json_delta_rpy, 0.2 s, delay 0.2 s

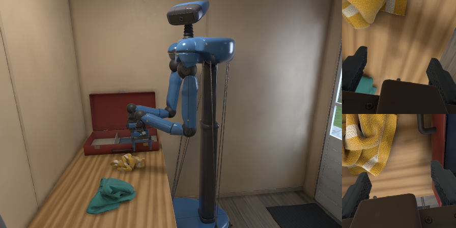R 433 -79 166, 0 0 -100, 0 -100 0, 94. L 366 127 167, -1 1 -100, -100 -1 1, 94. Base. Camera 324 1511 785, -11 -96 -27, -99 12 -2

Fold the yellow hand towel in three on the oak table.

{"base": {"forward": 8.3, "left": 0.1, "turn_left": 0.0}}
